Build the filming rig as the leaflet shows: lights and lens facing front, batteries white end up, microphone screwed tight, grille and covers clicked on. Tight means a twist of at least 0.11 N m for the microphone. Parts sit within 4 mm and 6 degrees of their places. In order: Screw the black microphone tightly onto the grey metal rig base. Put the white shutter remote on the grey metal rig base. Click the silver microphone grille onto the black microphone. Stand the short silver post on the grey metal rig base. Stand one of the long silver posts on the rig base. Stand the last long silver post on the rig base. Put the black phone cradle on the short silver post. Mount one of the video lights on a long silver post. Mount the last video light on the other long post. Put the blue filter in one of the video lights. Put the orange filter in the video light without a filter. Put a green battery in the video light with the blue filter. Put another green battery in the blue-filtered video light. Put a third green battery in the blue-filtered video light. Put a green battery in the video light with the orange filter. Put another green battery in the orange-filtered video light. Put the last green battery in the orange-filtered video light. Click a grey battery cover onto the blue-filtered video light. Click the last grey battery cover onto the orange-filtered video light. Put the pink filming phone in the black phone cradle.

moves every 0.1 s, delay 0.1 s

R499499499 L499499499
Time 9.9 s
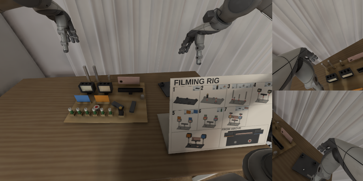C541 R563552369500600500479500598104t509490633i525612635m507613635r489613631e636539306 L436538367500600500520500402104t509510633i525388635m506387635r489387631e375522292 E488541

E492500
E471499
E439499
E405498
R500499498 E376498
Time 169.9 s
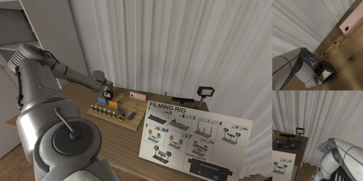C533 R635569306474595514556504583104t509490633i525612635m507613635r489613631e645559199 L441630444478597510461500408031t514475634i525428635m506427635r489456571e406532348 E546533

Lt502477494i499508498m500510497
Lt502480494i499509497m500510496r500500497
Lt502479494i498511497m500512496r500500497
Lt502480494r500500497
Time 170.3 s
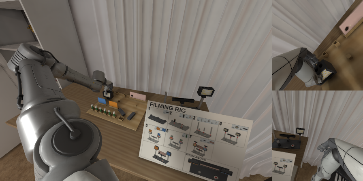C533 R635569306474595514556504583104t509490633i525612635m507613635r489613631e645559199 L441630443478597510461500408028t515471634i525428635m507427635r489456567e406532348 E546533

Lt502479494i499511497m499512496r500500497
Lt502479494r500499497
Lt502479494r500499497
Lt502479494r500499497
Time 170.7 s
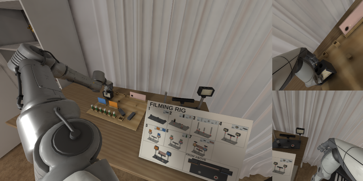C533 R635569306474595514556504583104t509490633i525612635m507613635r489613631e645559199 L441630444478597510461500408027t515472634i526428635m507428635r489455563e406532348 E546533

Lt502479494
Lt502479494r500499498
Lt502479494
L500498498t502479494r499499499
L500495498t502479494
L500491498t502479494r500499500
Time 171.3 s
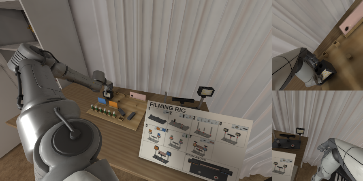C533 R635569306474595514556504583104t509490633i525612635m507613635r489613631e645559199 L441630443478597510461500408028t515472634i526428635m507428635r489454560e405532348 E546533

L500485498t502479494
L500482498t502479494
L500483498t502479494
L500488498t502479494
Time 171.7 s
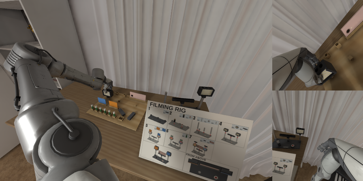C533 R635569306474595514556504583104t509490633i525612635m507613635r489613631e645559199 L441624443478597510461500408028t515472634i526428635m507428635r489453560e404531346 E546533

L500493499t502479494
Lt502479494
Lt502479494
Lt502479494
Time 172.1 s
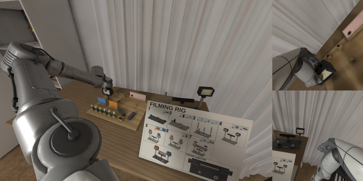C533 R635569306474595514556504583104t509490633i525612635m507613635r489613631e645559199 L441622444478597510461500408028t515472634i526428635m507428635r489453560e403530345 E546533

L502498497t502479494
L508496496t502479494
L517493494500499500500t502479494
L530489491t502479494
L541485488500498501500t502479494
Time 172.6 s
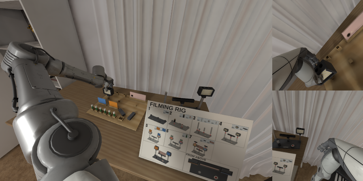C533 R635569306474596514556504583104t509490633i525612635m507613635r489613631e645559199 L446620442478597510461500408028t515472634i526428635m507428635r489453560e404530346 E546533

L549482486500497501500t502479494
L553481485500496500500t502479494
L554481485500496500500t502479494e524500520
L554481485500496500500t502479494
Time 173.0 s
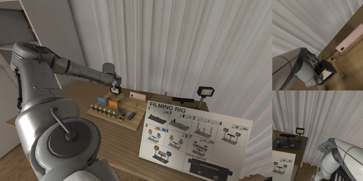C533 R635569306474596514556504583104t509490633i525612635m507613635r489613631e645559199 L466613437477597509466500406027t515472634i526428635m507428635r489453560e409530351 E546533

L554480486500496500500t502479494
L554482485500496500500t502479494
L554481485500496500500t502479494
L554480485500496500500t502479494
